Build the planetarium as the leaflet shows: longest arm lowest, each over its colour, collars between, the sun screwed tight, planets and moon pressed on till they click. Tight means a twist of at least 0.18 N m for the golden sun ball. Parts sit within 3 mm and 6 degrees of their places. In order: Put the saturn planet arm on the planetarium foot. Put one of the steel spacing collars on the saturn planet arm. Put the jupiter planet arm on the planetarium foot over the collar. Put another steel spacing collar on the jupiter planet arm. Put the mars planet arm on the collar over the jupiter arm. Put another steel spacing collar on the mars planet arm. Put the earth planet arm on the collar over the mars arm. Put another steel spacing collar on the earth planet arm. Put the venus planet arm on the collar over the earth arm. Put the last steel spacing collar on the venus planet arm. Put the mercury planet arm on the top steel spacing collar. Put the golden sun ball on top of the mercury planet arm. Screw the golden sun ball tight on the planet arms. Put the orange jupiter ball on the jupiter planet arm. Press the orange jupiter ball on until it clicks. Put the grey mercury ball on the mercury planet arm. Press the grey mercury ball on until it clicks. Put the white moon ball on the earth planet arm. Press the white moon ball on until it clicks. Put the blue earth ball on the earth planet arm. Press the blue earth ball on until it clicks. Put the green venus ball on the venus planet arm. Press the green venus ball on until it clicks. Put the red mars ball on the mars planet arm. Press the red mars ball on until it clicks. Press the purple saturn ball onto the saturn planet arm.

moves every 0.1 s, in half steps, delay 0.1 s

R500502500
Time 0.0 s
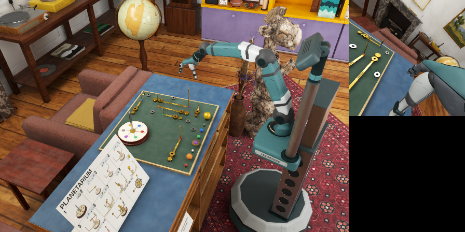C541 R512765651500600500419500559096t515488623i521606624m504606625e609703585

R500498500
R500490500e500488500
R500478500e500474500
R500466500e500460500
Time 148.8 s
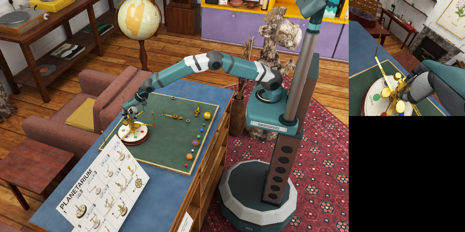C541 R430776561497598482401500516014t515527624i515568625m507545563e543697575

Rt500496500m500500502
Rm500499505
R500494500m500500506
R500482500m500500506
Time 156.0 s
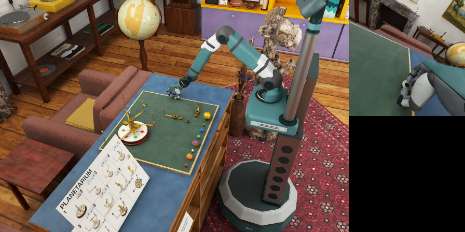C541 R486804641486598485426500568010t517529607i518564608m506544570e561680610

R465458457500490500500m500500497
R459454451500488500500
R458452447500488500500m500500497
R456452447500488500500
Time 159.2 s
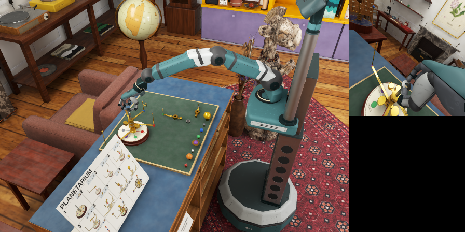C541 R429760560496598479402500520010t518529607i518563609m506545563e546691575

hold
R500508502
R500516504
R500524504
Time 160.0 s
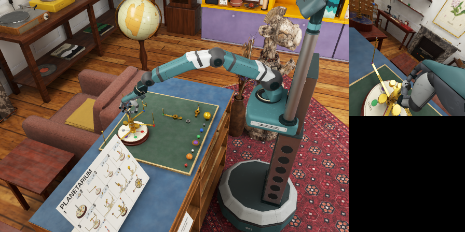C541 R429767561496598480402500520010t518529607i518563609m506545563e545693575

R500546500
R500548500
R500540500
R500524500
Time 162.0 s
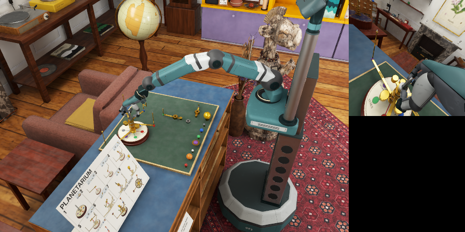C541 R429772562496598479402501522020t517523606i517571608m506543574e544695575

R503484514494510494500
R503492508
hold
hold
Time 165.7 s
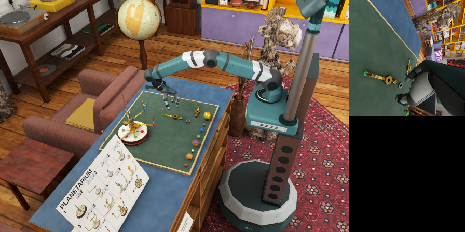C541 R489786595519584450585511551025t515519625i515574625m506543574e539710592

R506534500511512489500
R502520500504506494500
R502508502502502498500
hold
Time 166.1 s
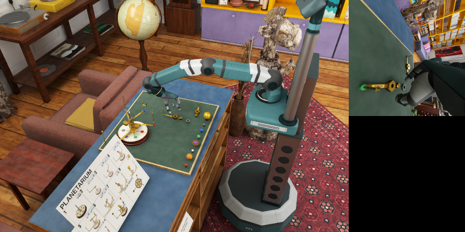C541 R490792595522586455590500544025t515519625i515574625m506543574e538716591

R500502500
R498506500
R498524500
R500542500
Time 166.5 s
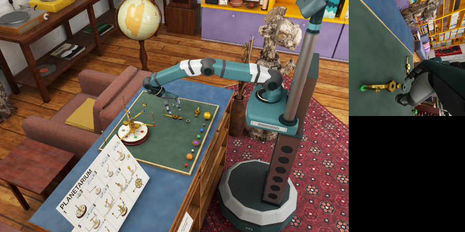C541 R490793595522586455590500544025t515519625i515574625m506543574e537717592

R500550500
R500544500t500506500i500495500
R500530502
R500514502t500506500
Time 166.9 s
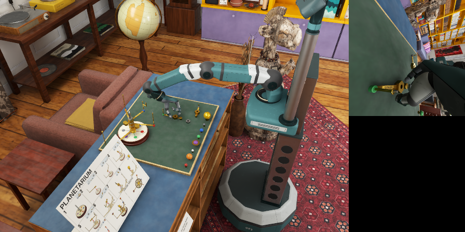C541 R490801595522586455590500544024t515520625i515574625m506543574e537723592

Rt500505500i500495500
R500504500t500505500i500495500
Rt500505500i500495500
Rt500504499i500497499
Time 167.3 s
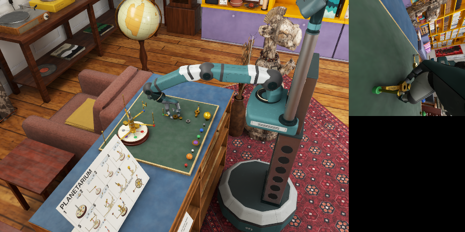C541 R490803595522586454590500544014t515526625i515568626m506543574e536724592

Rt501511497i501490497m500500498
Rt502518495i503483495m500500497
R500500500t502520494i503481494m500500497
R500486500t502520494i503481494m500500497
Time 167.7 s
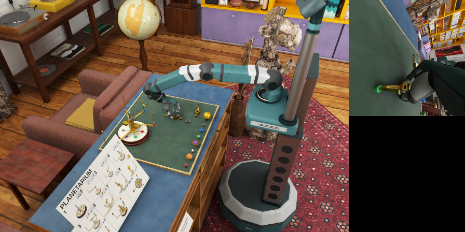C541 R490803595522586455590500544012t515528624i516566625m507544572e536724592

R500472500498498504500m500500497
R500464500493490520500i502481494m500500497
R502464502485480537500m500500497
R500462502482468553500
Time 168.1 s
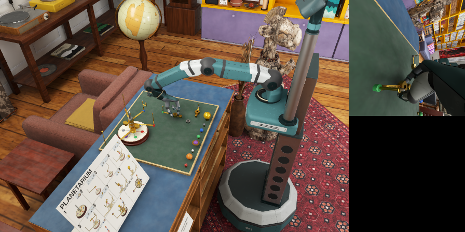C541 R490796595514586451586514549011t516528624i516566625m507544568e540708592

R496464500483460563500m500500497
R490466495487452567500
R484470493491448566500m500500497
R479476490498444562500
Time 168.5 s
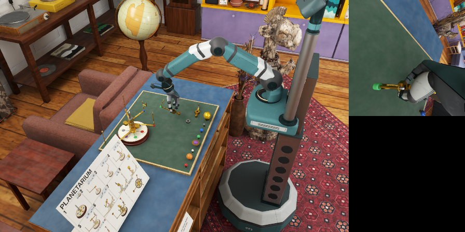C541 R487789594493582443550552569011t516529624i515566625m507544565e553682591

R475484490502442560500
R473492490508438557500m500501499
R474498492514436553500
R476504492519436549500
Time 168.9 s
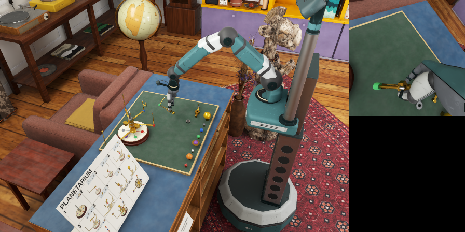C541 R482787593486580441500559581012t516529624i515566625m507544563e560674589

R479510490525436548500
R481512489531436546500
R483516489535438545500
R487520489537444543500
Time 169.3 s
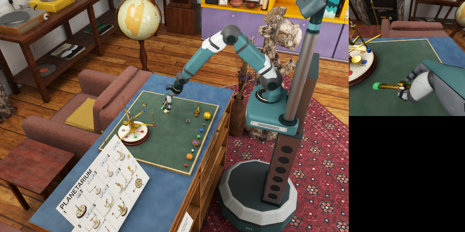C541 R478788591483586452441530575012t516529624i515566625m507545563e563670588

R489526489537452539500
R493534491528466528500
R495540492517480515500
R491540485508490507500
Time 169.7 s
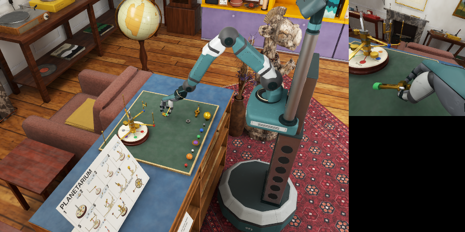C541 R476794590477591465420503560012t516529624i515566625m507545563e561673588

R484534477502494504500
R484534475500496502500
R487536481500496500500
R493526489
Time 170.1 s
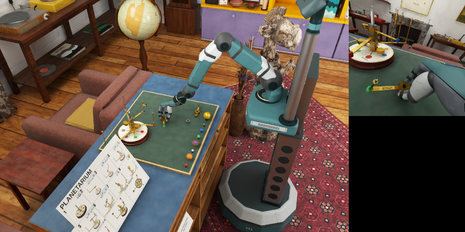C541 R473801585476591466417500556012t515529624i515566625m507545563e554680586

R498508496
R500486498
R500468498
R500452498
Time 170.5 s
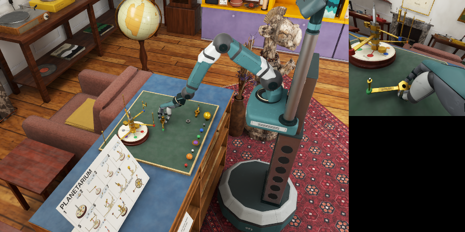C541 R473801585477591466417500556012t515529624i515566625m507545563e554680586

R498438500
R494420500
R490404501
R484396501502498498500
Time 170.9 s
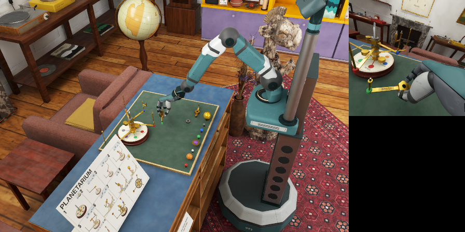C541 R472786585476591466417500556012t515529624i515566625m507545563e561672585

R478398500
R470400500502496496500
R462402499504494496500
R454406495506492496500
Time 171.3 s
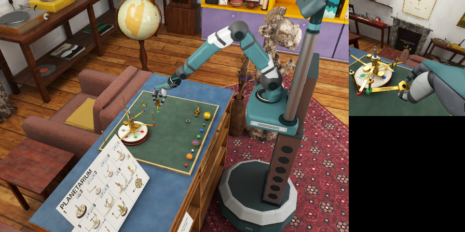C541 R466762585479592467416500554012t515529624i515566625m507545563e572663584

R447412490506490496500
R435422479508486497500
R426436469510482497500
R421460454510478495500
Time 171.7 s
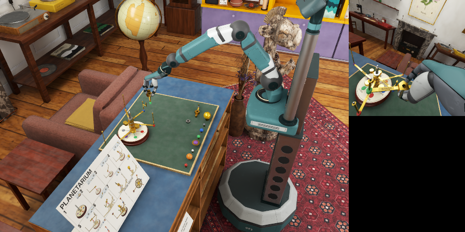C541 R455747583484594470412500547012t515529624i515566625m507545563e572663583

R418482440510476495500
R421506432508478499500
R427522429506480500500
R436540435504484500500
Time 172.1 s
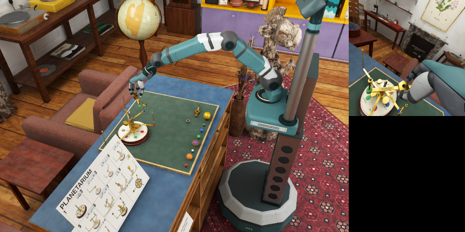C541 R437745569493597475405500530012t515529624i515566625m507545563e556677579

R448550444502488500500
R467550464500494502500
R483538481
R496522494
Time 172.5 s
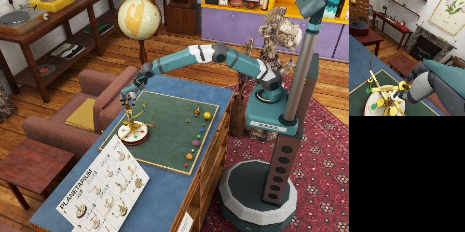C541 R429755561494597476403500525012t515529624i515566625m507545563e548688575

R500508498500500502500
hold
hold
R502508502
R504514504498502500500
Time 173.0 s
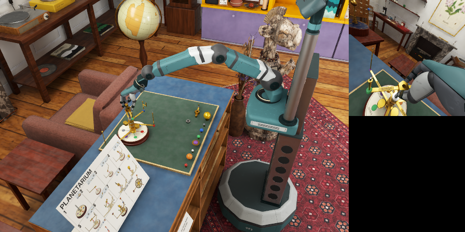C541 R429755561494597476403500525012t515529624i515566625m507545563e548688575

R504522504
R502524502
R500526502
R500528500
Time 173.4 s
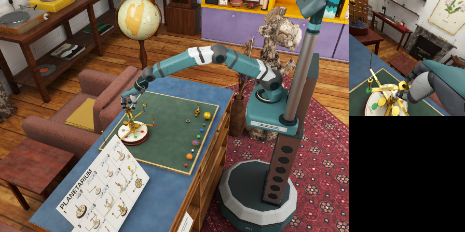C541 R430760561493597476403500526012t515529624i515566625m507545563e547689575

R500530500
R502534500
R500536502
R500536502
